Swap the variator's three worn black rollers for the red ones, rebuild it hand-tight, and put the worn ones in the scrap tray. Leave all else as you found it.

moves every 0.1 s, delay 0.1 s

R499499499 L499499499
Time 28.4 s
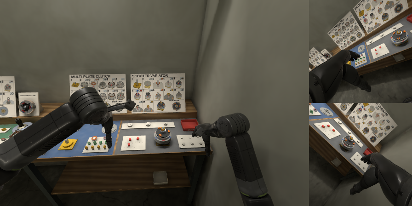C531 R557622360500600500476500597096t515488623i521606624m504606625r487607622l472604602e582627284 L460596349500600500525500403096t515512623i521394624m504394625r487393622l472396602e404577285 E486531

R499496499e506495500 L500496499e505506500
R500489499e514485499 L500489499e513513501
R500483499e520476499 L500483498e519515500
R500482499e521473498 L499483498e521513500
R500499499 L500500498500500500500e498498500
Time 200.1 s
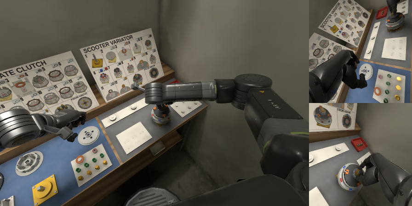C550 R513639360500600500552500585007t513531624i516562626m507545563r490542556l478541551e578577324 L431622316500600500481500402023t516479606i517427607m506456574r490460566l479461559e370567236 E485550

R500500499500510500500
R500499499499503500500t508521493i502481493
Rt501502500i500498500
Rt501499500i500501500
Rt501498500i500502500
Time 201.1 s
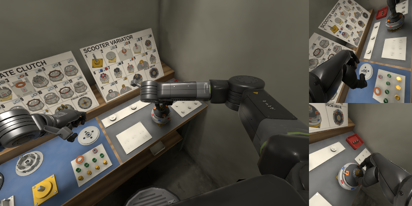C550 R513639359500600500563500578016t513525624i516568626m507544565r490541557l478541552e574579325 L431622316500600500481500402023t516479606i517427607m506456574r490460566l479461559e370567236 E485550

Rt501498500i499501500m499500506r500500503l501499505
R501497499t500502500m499501504r500500502
R501493499r500500502
R501492499m500500502r500500502l500500502
R501494500r500500502
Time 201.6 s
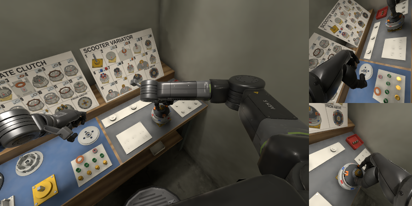C550 R513637359500600500563500578020t515522624i515572626m506544573r490541563l479539558e574579325 L431622316500600500481500402023t516479606i517427607m506456574r490460566l479461559e370567236 E485550

Rr500500502
Rr500500502l500500501
hold
Rr500499501
hold
R502499499
R502500499
hold
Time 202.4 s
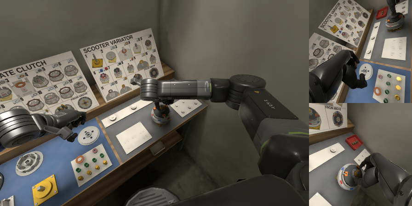C550 R513636360500600500563500578020t515522624i515572626m506543574r490540566l478539560e574578325 L431622316500600500481500402023t516479606i517427607m506456574r490460566l479461559e370567236 E485550

hold
hold
R501495499e500495502
R501491499
R501484499
R502479499t500498500i500502500
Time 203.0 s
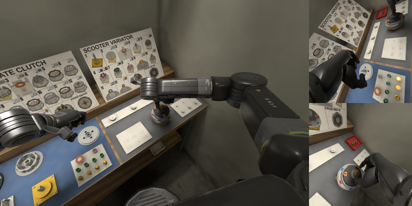C550 R514634359500600500563500578020t515522624i515572626m506543574r490540566l478539560e575577325 L431622316500600500481500402023t516479606i517427607m506456574r490460566l479461559e370567236 E485550

R505469498500496500500t500494500i500506500
R510464498500491500500t500494500
R514472497500486500500e526481497
R517487496500483500500e530485493
R519495496500481500500
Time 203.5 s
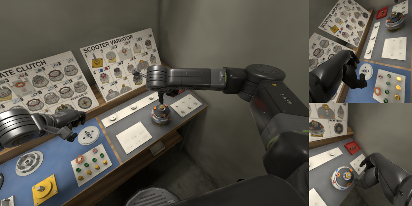C550 R517621359500600500551500586028t515517624i515577626m506543574r490540566l478539560e582570325 L431622316500600500481500402023t516479606i517427607m506456574r490460566l479461559e370567236 E485550

R519497497500481500500
R519497496500481500500
R518496496500481500500
R519496496500481500500
R518497496500481500500
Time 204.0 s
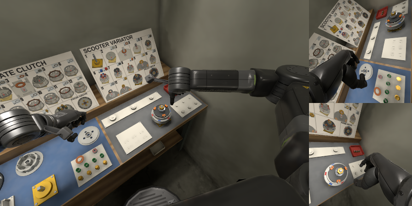C550 R526620357500600500519500598029t515516624i515578626m506543574r490540566l478539560e598566319 L431622316500600500481500402023t516479606i517427607m506456574r490460566l479461559e370567236 E485550

R519497496500481500500
R519497496500481500500
R518496496500481501500
R518496496500481501500
R518497497500481500500
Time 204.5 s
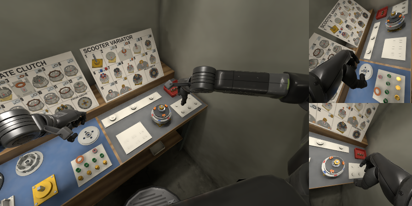C550 R536619356500600500485500599029t515516624i515578626m506543574r490540566l478539560e613562308 L431622316500600500481500402023t516479606i517427607m506456574r490460566l479461559e369567236 E485550

R518497497500481500500
R518497497500481500500
R518497496500481500500
R518497496499482500500
R516497497500483500500
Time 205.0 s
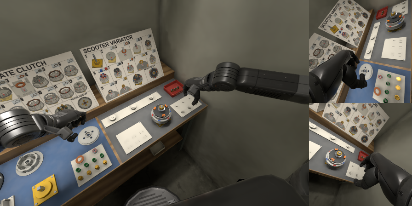C550 R545618354500600500453500588029t515516624i515578626m506543574r490540566l478539560e624559295 L431622316500600500481500402023t516479606i517427607m506456574r490460566l479461559e369567237 E485550

R511497498500489500500
hold
R500499500500499501500
hold
R500500500500500500500
